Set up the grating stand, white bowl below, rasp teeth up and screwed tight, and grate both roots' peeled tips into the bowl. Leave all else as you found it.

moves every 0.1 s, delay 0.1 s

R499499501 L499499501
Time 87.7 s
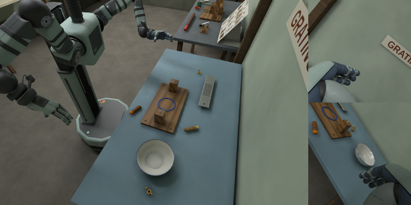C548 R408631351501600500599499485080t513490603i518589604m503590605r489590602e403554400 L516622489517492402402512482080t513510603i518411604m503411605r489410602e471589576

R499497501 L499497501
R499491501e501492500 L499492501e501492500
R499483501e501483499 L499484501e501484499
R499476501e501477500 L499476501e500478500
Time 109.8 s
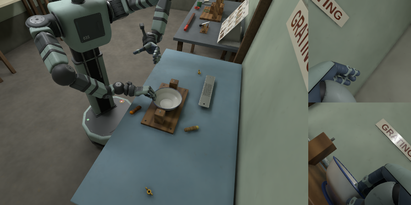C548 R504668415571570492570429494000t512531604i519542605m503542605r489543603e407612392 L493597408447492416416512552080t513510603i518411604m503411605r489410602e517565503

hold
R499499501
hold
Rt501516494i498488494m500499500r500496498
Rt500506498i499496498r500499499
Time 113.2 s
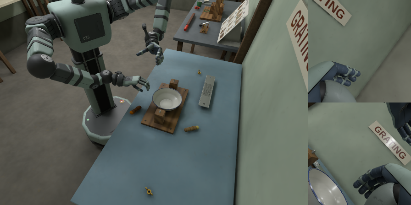C548 R489649412564576492576435491035t512516604i518563605m503563605r489564602e394591382 L498601409448502415415511552080t513508604i518414605m503413605r490413602e516561507

R462479456505508524500 L549529520524495490500t500492502i500504501m500503500
R462480454506508524500e466449509 L549530518524496490500t500499500i500501500m500501500r500501500
R463481455506508525500e474459512 L548530516523496491500t500495501i500502501
R463482455506508525500 L547530516524496491500t500490501i500505501m500503501
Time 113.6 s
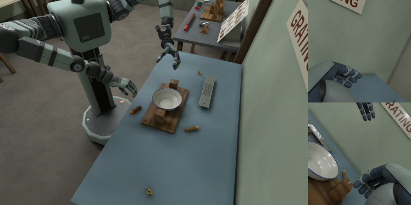C548 R473641394535593494591464478035t512515604i518563605m503563605r489564602e377566383 L519615417455537419414506550072t513502605i518418606m503416605r490417602e511550514

R463481455504508521500 L547530517524496490500t500483501i500509501m500505500
R462481456502508514500 L547529517523496490500t500487500m500504500
R460481457499508505500 L547530517523496490500t500510498i500495498m500499499
R459482458496508496500 L546530516523496490500m500497500
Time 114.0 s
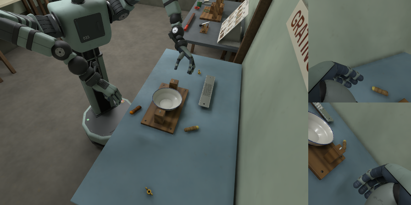C548 R456633375507600498593493465035t512515604i518563605m503563605r489564602e367554388 L540629424467568435412501547053t513489606i518426607m503420605r490417602e508547507

R459483458494508490500e445517499 L545530516523496490500i500492499
R459482457494508488500 L545530515524496490500
R459482457494508488500 L546531515524496490500
R460482458493508489500 L547532515523496490500
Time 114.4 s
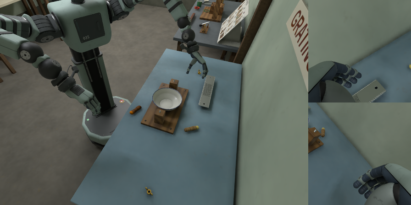C548 R439626357517598490587481455035t512515604i518563605m503563605r489564602e345559389 L561643431481590460409499542073t513503604i518417605m503418605r490417602e507552494

R460483459493508489500 L548532516523496490500
R460482459493508489500 L548533517523496490500
R469486468495507491500 L536525513518497492500
R484493485 L517512506
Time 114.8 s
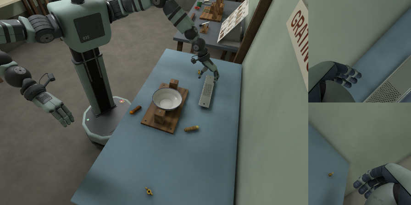C548 R422618339531592478577462448035t512515604i518563605m503563605r489564602e326572394 L582657438496600492407499536074t513504604i518417606m503417605r490417602e509568481

R496497498 L505502503
hold
hold
hold
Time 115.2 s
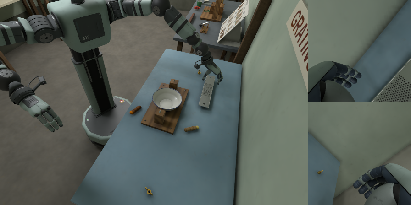C548 R418616335534591476573458447035t512515604i518563605m503563605r489564602e323575395 L587660440500600500406500535074t513504604i518417606m503417605r490417602e510574479

hold
R500499501 L499499501
R500499502
hold
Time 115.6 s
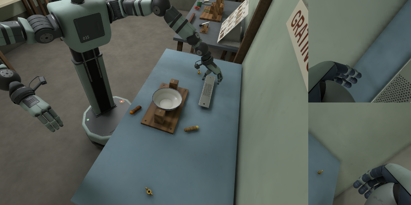C548 R418617335534591476573458447035t512515604i518563605m503563605r489564602e323575395 L587660440500600500406500535074t513504604i518417606m503417605r490417602e510574479

R500499502
L499499501
L499502501
L500515501
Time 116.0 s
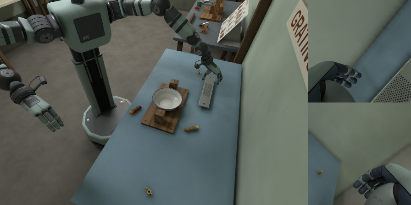C548 R419616335534591476573458447035t512515604i518563605m503563605r489564602e323575395 L586660440500600500406500535074t513504604i518417606m503417605r490417602e510574479

L500530501500501500500
L500535501
L501531501500501500500
L500525501
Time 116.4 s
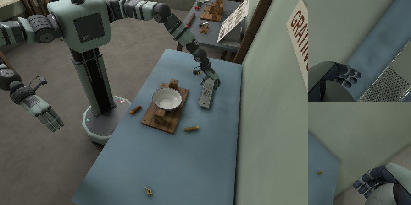C548 R419616335534591476574458447035t512515604i518563605m503563605r489564602e323575395 L587671440500600500407500536074t513504604i518417606m503417605r490417602e511582478

L499519501
L499510501
L499503501
hold
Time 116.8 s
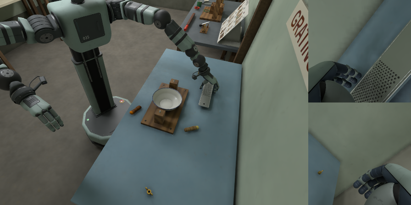C548 R419616335534591476573458447035t512515604i518563605m503563605r489564602e323575395 L587678440500600500407500537074t513504604i518417606m503417605r490417602e512590478

hold
Lt500498500i500501500m500501500r500502500
Lt500494500i500504500m500505500r500505500
Li500504500
Lt500495500i500504500m500505500r500505500
Lt500495500i500504500m500505500r500505500
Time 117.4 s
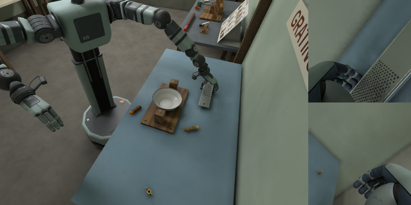C548 R419616335534591476573458447035t512515604i518563605m503563605r489564602e323575395 L587678440500600500407500537064t513499604i518421606m503422605r490421602e512590478

Lt500495500i500504500m500505500r500505500
Lt500495500i500504500m500505500r500505500
Lt499500500i500504500m500505500r500505500
Lt500501500i500504500m500500499r500505500
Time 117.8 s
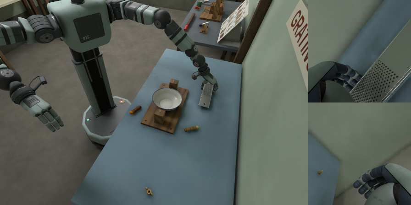C548 R419616335534591476573458447035t512515604i518563605m503563605r489564602e323575395 L587678440500600500407500537056t513495604i518426606m503426605r490427602e512590478

Li500504500m500499500r500499500
Li500504500r500498500
Lt500497500i500500499m500501500r500501500
Lt500490500i500503500m500504500r500501500
Lt500484500i500506500m500505500r500502500
Lt501483499i500509500m500505499r500502500
